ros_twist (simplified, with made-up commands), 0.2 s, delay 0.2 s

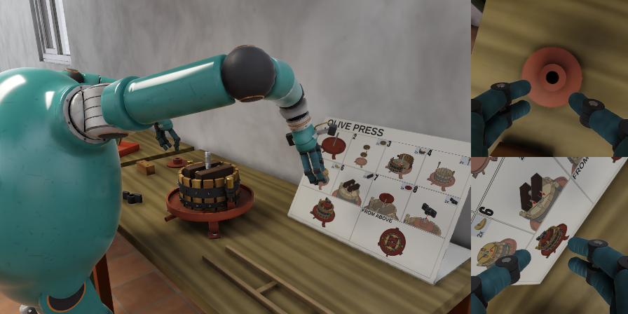R 460 -504 975, 35 -20 -91, -89 -37 -26, 37, tips 0 -28 145, 12 26 147, -12 27 147. L 643 269 886, 31 0 -95, -2 -100 0, 38, tips 0 28 145, 12 -27 147, -12 -27 147. Base. Camera -457 -961 1338, 74 60 -30, 62 -78 -3

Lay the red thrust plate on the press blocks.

right_twist: {linear: {x: 0.000, y: 0.000, z: 0.000}, angular: {x: 0.00, y: 0.00, z: 0.00}}
right_gripper: {position: 0.037}
right_thumb: {thumb_x: 0.000, thumb_y: 0.000, thumb_z: 0.000}
right_index: {index_x: 0.000, index_y: 0.000, index_z: 0.000}
right_middle: {middle_x: 0.000, middle_y: 0.000, middle_z: 0.000}
left_twist: {linear: {x: 0.040, y: -0.007, z: -0.103}, angular: {x: 0.00, y: 0.00, z: 0.00}}
left_gripper: {position: 0.050}
left_thumb: {thumb_x: 0.000, thumb_y: 0.000, thumb_z: 0.000}
left_index: {index_x: 0.000, index_y: 0.000, index_z: 0.000}
left_middle: {middle_x: 0.000, middle_y: 0.000, middle_z: 0.000}
cmd_vel: {linear: {x: 0.000, y: 0.000}, angular: {z: 0.00}}
